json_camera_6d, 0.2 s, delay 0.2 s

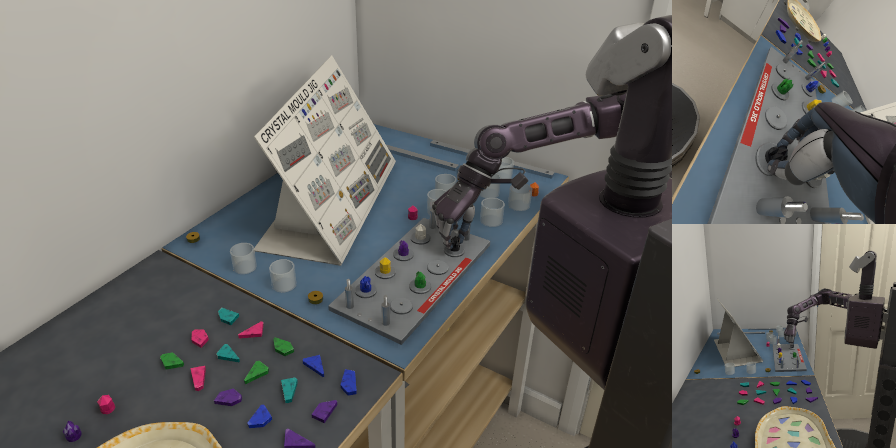R 230 34 1204, 6 82 57, -82 36 -44, 7, tips 13 26 104, 13 54 105, 6 38 53, -8 36 47, -18 35 43. Base. Camera 759, -6 -82 -57
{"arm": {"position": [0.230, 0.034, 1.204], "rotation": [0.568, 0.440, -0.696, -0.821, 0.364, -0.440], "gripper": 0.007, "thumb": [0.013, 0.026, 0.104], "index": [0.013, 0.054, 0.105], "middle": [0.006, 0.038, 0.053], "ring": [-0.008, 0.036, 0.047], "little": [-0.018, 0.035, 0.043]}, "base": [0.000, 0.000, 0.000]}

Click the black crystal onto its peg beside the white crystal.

{"arm": {"position": [0.231, 0.043, 1.211], "rotation": [0.568, 0.440, -0.696, -0.821, 0.365, -0.439], "gripper": 0.000, "thumb": [0.016, 0.046, 0.097], "index": [0.016, 0.035, 0.098], "middle": [0.005, 0.038, 0.053], "ring": [-0.009, 0.036, 0.048], "little": [-0.018, 0.035, 0.043]}, "base": [0.000, 0.000, 0.000]}
